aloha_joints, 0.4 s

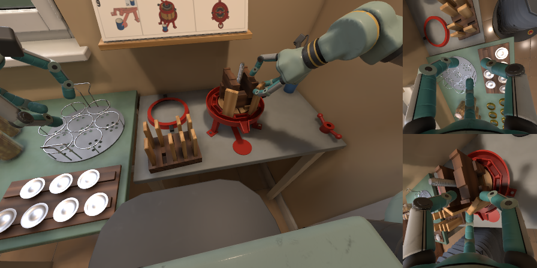R joints 108 73 -94 121 -108 70 -4, 503 -284 224, 53 37 -76, -62 -44 -65, 49, tips 0 -37 147, 27 14 148, -26 14 148. L joints 119 56 -75 125 -100 116 -129, 366 204 328, 21 -24 -95, -96 -25 -15, 48, tips 0 32 146, 28 -16 147, -28 -16 147. Torso joints 254. Base. Head -11 51. Camera 99 -15 523, 61 -12 -78, -19 -98 0
[2.083, 0.980, -1.308, 2.174, -1.741, 2.016, -2.250, 0.34, 0.000, 0.032, 0.146, 0.028, -0.016, 0.147, -0.028, -0.016, 0.147, 1.880, 1.272, -1.637, 2.108, -1.891, 1.219, -0.067, 0.34, 0.000, -0.037, 0.147, 0.027, 0.014, 0.148, -0.026, 0.014, 0.148, 0.254, 0.000, 0.000, 0.000, -0.195, 0.891]

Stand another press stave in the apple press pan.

[2.085, 0.979, -1.308, 2.171, -1.740, 2.018, -2.252, 0.33, 0.000, 0.032, 0.146, 0.028, -0.016, 0.147, -0.028, -0.016, 0.146, 1.891, 1.277, -1.690, 2.117, -1.899, 1.173, -0.046, 0.23, 0.000, -0.037, 0.147, 0.022, 0.013, 0.147, -0.019, 0.013, 0.146, 0.253, 0.000, 0.000, 0.000, -0.194, 0.891]
